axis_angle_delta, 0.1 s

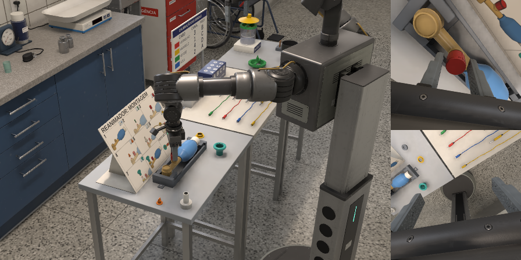R 587 -103 530, 0 0 -100, 0 -100 0, 110. L 455 410 87, 0 0 -100, 83 -56 0, 39. Camera -876 1585 1265, 61 -60 -51, -70 -72 0

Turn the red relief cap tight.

right position: 0.0 0.0 0.0; rotation: 0.14 0.00 -0.99 0.1
left position: 0.0 0.0 0.0; rotation: 0.00 0.00 1.00 24.4
